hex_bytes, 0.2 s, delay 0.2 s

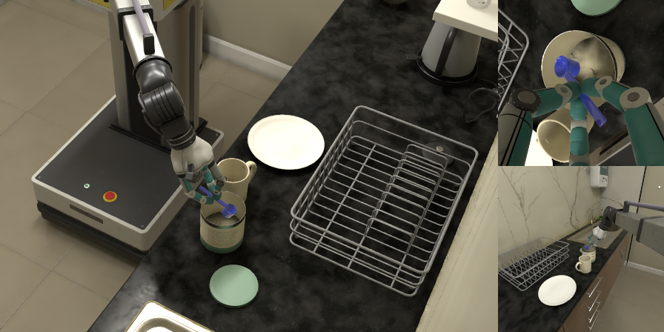R -5 1210 1025, 43 88 -21, -81 48 34, 5, tips 0 -9 146, 10 3 146, -11 3 146. Camera 1344, 5 73 68, 100 -6 0

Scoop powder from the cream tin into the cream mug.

7FE7A488B6017F07FFFFF800800800800800800800800800
